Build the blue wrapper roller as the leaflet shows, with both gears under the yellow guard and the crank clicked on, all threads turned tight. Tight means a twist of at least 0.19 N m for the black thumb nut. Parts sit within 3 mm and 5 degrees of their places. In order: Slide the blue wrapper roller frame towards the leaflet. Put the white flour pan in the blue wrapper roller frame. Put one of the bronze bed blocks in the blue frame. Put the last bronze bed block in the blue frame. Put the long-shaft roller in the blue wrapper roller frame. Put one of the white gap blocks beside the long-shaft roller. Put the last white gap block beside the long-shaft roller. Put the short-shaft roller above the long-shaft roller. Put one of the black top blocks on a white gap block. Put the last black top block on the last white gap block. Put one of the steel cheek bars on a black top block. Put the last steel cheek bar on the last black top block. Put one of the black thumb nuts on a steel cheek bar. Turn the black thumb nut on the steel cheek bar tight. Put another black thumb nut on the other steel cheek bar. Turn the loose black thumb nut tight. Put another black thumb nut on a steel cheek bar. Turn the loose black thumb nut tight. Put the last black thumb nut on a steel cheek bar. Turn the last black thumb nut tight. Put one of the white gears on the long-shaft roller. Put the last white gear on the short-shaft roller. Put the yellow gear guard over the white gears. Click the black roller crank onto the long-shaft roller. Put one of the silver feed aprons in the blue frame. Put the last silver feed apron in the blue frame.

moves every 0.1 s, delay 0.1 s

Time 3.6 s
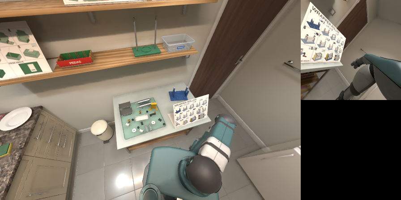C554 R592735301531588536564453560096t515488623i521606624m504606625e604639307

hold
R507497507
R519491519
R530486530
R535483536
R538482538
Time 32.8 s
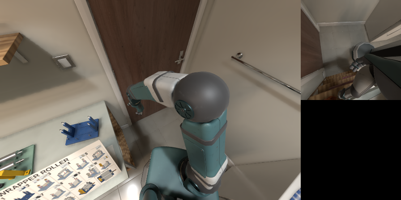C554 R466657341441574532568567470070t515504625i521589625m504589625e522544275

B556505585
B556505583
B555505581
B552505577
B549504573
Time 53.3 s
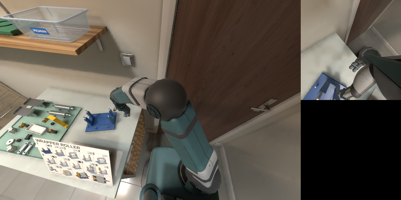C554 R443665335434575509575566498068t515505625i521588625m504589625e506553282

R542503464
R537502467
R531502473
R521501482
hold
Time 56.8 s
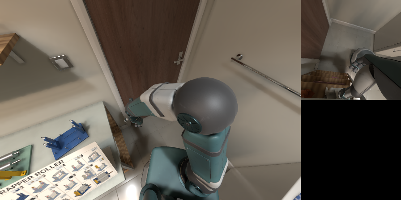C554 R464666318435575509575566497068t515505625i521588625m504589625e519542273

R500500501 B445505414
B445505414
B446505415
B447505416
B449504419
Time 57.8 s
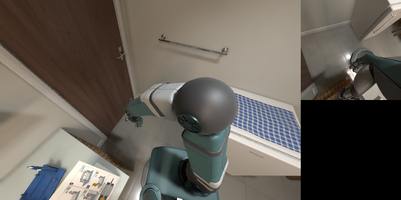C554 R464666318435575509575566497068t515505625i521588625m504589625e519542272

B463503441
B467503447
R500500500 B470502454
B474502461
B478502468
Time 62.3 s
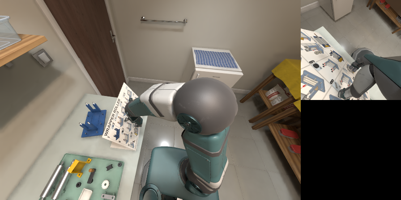C554 R463666318435575509575566497068t515505625i521588625m504589625e520542271

B493499499
B492499499
B492499498
B491500498
B490500498
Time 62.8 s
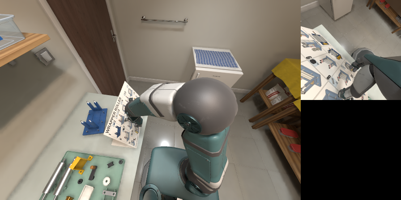C554 R463666318435575509575566497068t515505625i521588625m504589625e520542271

B490500499
B490500499
B489500499
B488500499
B489500499
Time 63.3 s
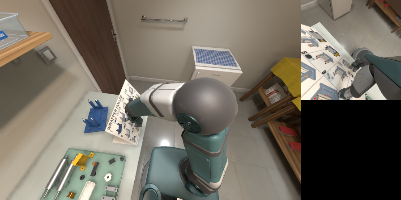C554 R463666318435575509575566497068t515505625i521588625m504589625e520542271

B489500499
B489500500
B489500500
B490500499
B490500499
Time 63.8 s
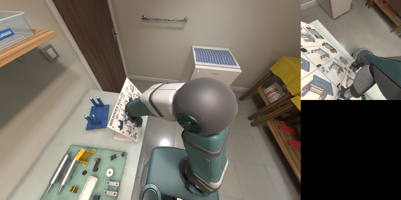C554 R463666318435575509575566497068t515505625i521588625m504589625e520542271

B490500500
B491500500
B492500500
B493500500
B494500501
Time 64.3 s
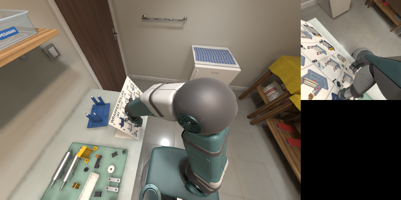C554 R463666318435575509575566497068t515505625i521588625m504589625e520542271

B494500501
B495500501
B496500500
hold
hold
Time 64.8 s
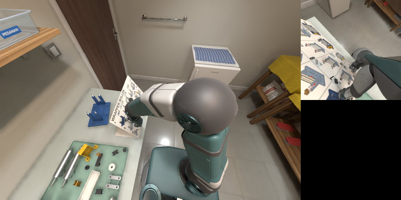C554 R463666318435575509575566497068t515505625i521588625m504589625e520542271

hold
B499500502
hold
hold
B499500500
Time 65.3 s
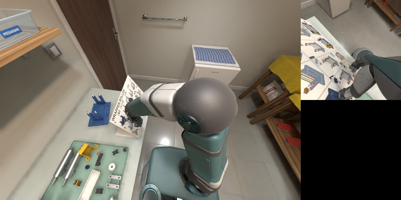C554 R463666318435575509575566497068t515505625i521588625m504589625e520542271

B498500500
B497500500
B497500500
B497500499
B497500499
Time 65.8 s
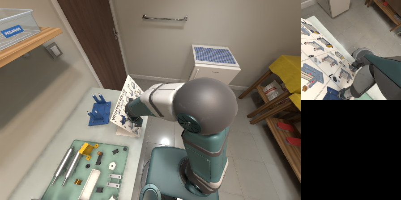C554 R463666318435575509575566497068t515505625i521588625m504589625e520542271

B497500499
B496500500
B496500500
B495500500
B495500500
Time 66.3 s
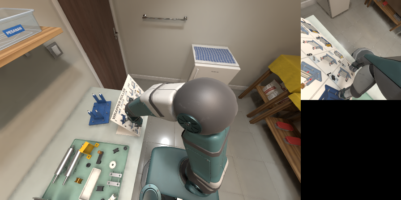C554 R463666318435575509575566497068t515505625i521588625m504589625e520542271

B495500500
B495500500
Rt499499500 B495500500
B495500500
B495500500
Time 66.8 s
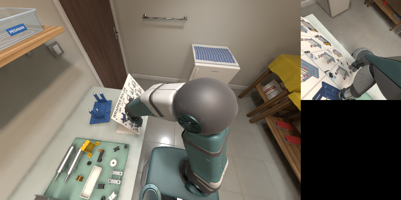C554 R463666318435575510575566497068t515505625i521588625m504589625e520542271

B494500500
B494500500
B494500499
Rt500500499 B495500499
B494500500
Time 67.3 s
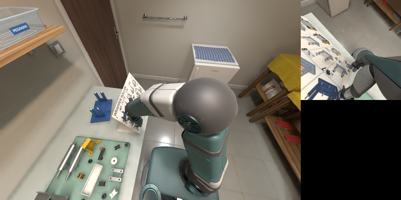C554 R463666318435575509575566497069t515505625i521588625m504589625e520542271

B494500500
B494500500
Rt500500501 B495500500
B495500500
B495500500
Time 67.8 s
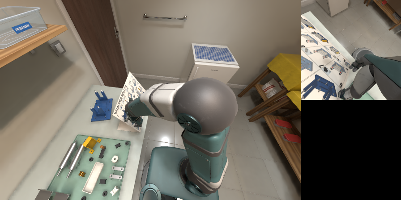C554 R463666318435575509575566497068t515505624i521588625m504589625e520542271

B495500500
B495500500
B495500500
B495500500
B496500500
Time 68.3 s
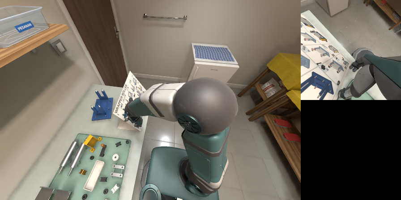C554 R463666318435575509575566497068t515505625i521588625m504589625e520542271

B496500500
B496500500
B497500500
B497500500
hold
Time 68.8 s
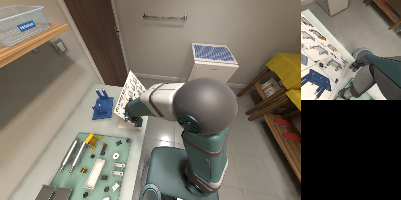C554 R463666318435575509575566497068t515505625i521588625m504589625e520542271

B498500500
B498500501
hold
B499500500
hold
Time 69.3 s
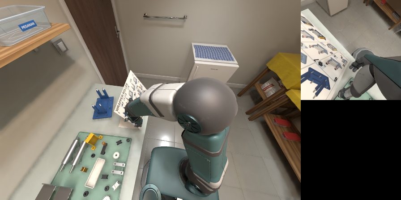C554 R463666318435575509575566497068t515505625i521588625m504589625e520542271

B499500500
B496500500
B485500500
B471500500
B456500498
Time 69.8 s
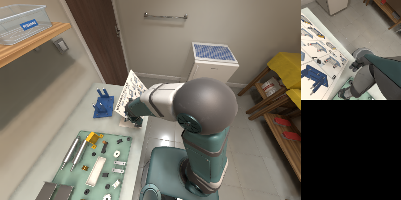C554 R463666317435575509575566497068t515505625i521588625m504589625e520542271

B446500498
B440500498
B440500498
B444500498
B453500499
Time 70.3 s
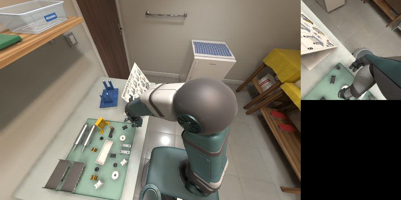C554 R463666318435575509575566497068t515505625i521588625m504589625e520542274

B465500500
B480500500
hold
hold
hold
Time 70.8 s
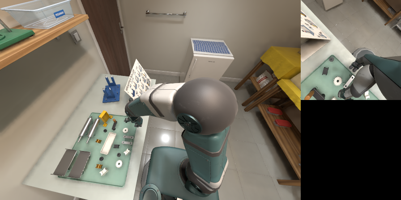C554 R463666318435575510575566497068t515505625i521588625m504589625e520542270

hold
hold
hold
hold
R497502499501494501500
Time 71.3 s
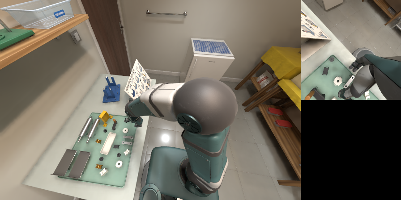C554 R463666318435575509575566497068t515505625i521588625m504589625e520542270

R494504497502488501500
R492505496503483501500
R491506496504481502500
R490506496505480502500
R490506496505480501500
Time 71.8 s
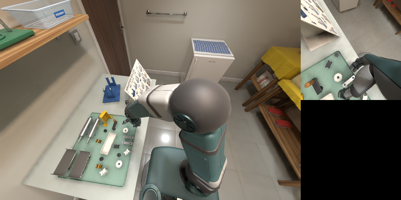C554 R460669316433574496572567520068t515505625i521588625m504589625e518543271

R490506496505481501500
R490506497505481501500
R491506496505481501500
R490506496505481501500
R489506495505481501500
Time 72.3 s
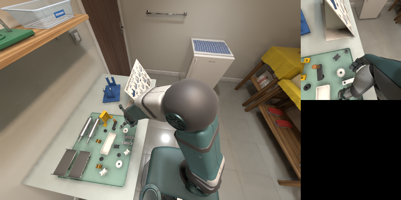C554 R455672313436574479559565549068t515505625i521588625m504589625e515545273

R489506495506481500500
R490506496506481500500
R490505496506481500500
R489505495506481500500
R489506494506481500500
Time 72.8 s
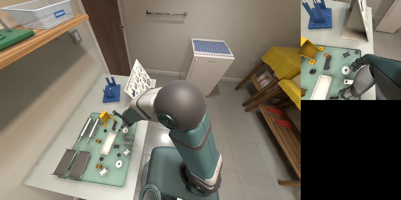C554 R449675311445577466537558572068t515505625i521588625m504589625e511547274

R489506495507481500500
R489505495507481500500
R489505495507481500500
R489505495507481500500
R489505494507482500500
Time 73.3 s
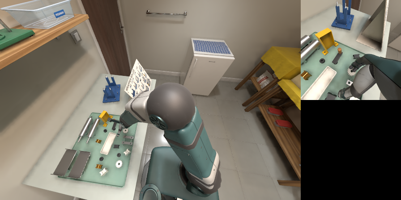C554 R444678308459581459509549587068t515505625i521588625m504589625e507549275

R489505494507482500500
R489505494507481499500
R489505494508481499500
R489506494508482500500
R490505494508482500500
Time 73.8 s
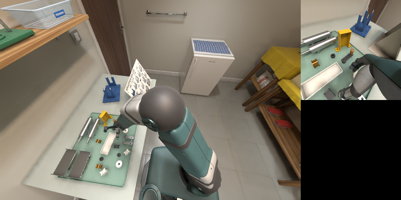C554 R439681305474587459479537591068t515505625i521588625m504589625e503552275

R490505494508482499500
R489505493508482499500
R489505493508482499500
R489505493509482500500
R490506493509482500500
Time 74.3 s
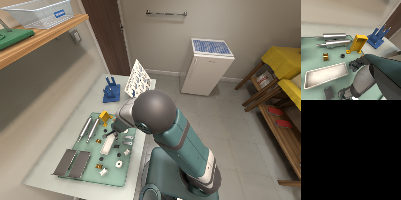C554 R434684302488593466450524583068t515505625i521588625m504589625e499554274

R490506493509482499500
R489505493509482499500
R489505493509482499500
R490505493509483500500
R490505493509483500500
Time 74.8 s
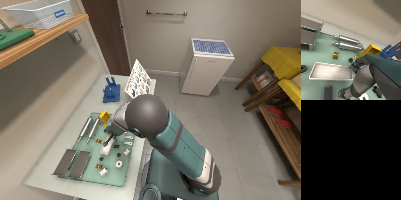C554 R429687299499598480425513565068t515505625i521588625m504589625e495557274

R490505492510483499500
R490506492510482499500
R490506492510483500500
R490505492510483500500
R491505493510483499500
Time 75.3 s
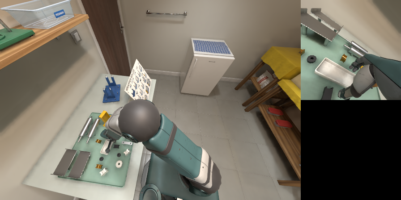C554 R424690296503600498409504541068t515505625i521588625m504589625e491560272

R491506493510483499500
R492505493510485500500
R494504494508488500500
R496503496504493500500
R498501498
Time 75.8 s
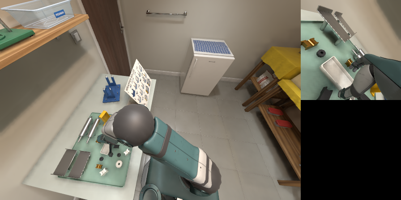C554 R420693294503599516401500516068t515505625i521588625m504589625e487563270

hold
hold
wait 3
R501505500498503501500
R501510500497505501500
R501515500497504501500
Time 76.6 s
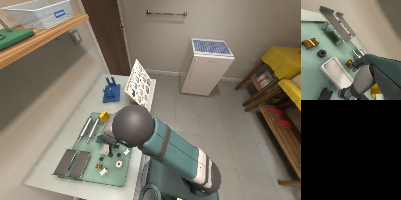C554 R420694294502599515401500517068t515505625i521588625m504589625e486563270

R500515500
R500510500
hold
hold
hold
